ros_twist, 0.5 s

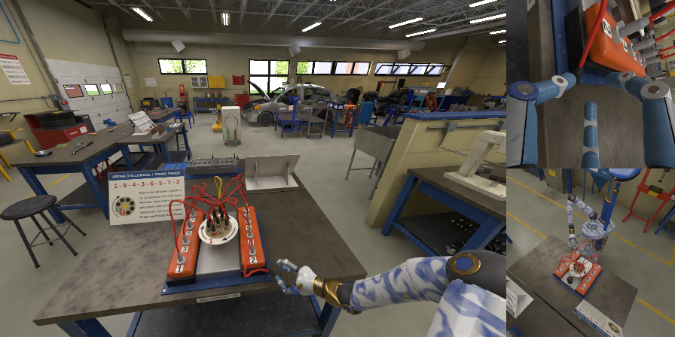R 459 169 75, 38 84 -40, 87 -17 47, 42, tips 0 -29 147, 25 14 146, -25 14 147. Base. Camera 29 174 752, 86 22 -46, 25 -97 0

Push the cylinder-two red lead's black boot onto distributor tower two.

twist: {linear: {x: -0.006, y: -0.004, z: -0.033}, angular: {x: -0.03, y: -0.10, z: 0.07}}
gripper: {position: 0.042}
thumb: {thumb_x: 0.000, thumb_y: 0.000, thumb_z: 0.000}
index: {index_x: 0.000, index_y: 0.000, index_z: 0.000}
middle: {middle_x: 0.000, middle_y: 0.000, middle_z: 0.000}
cmd_vel: {linear: {x: 0.000, y: 0.000}, angular: {z: 0.000}}
